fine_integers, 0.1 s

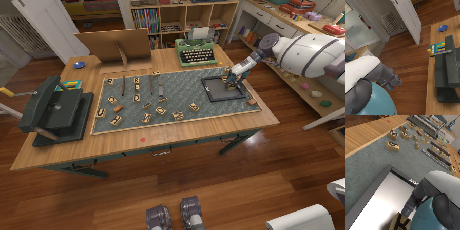R 688 -518 44, 0 0 -100, 7 100 0, 28, tips 22 25 153, 22 90 154, 8 56 79. L 370 563 395, 0 0 -100, -88 -48 0, 119, tips 22 14 152, 30 -130 154, 6 -130 154. Base. Camera 220 -16 563, 53 -12 -84, -23 -97 0
68827,-51835,4426,1077,31377,44,2752,2168,2487,15274,2193,9005,15431,841,5553,7906,36959,56297,39523,-26983,16009,42,11900,2155,1356,15194,2990,-12963,15359,581,-13016,15447,0,0,0

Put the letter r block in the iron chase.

69120,-51780,4117,1078,31355,27,1197,2252,3554,15099,2311,7934,15257,844,5476,7968,36941,56289,39536,-26984,16009,42,11900,2155,1352,15195,2990,-12963,15359,581,-13015,15447,11,-10,0
